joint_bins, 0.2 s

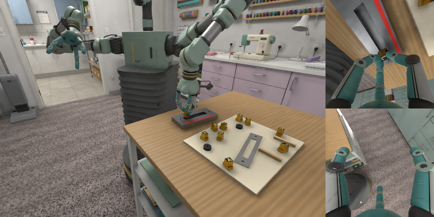R joints 87 63 -46 141 -127 109 -48, 419 -221 1070, 61 31 -73, 10 -95 -31, 142, tips 0 -82 147, 71 41 147, -71 41 147. L joints -37 135 11 129 -84 50 82, 344 319 849, -8 -6 -99, 67 73 -10, 9, tips 0 26 146, 4 -2 146, -6 -3 146. Torso joints 272. Base. Camera 995 443 1166, -85 -31 -43, -34 94 -1

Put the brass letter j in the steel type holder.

128 128 128 128 128 128 128 255 128 128 128 128 128 128 128 128 128 125 128 128 128 126 126 130 32 128 128 128 128 128 128 128 128 128 128 128 128 128
